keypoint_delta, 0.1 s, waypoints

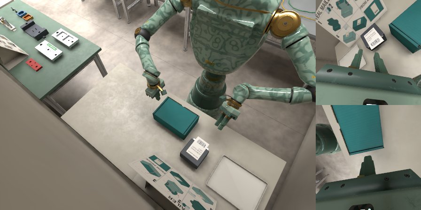R -71 941 577, 8 99 -7, -62 0 -78, 0. L 249 933 387, -52 61 -59, -13 63 76, 34. Base. Camera 1919, -7 87 49, 100 8 0

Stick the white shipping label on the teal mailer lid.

R500501500 L493530507499487480489473492 B500499500
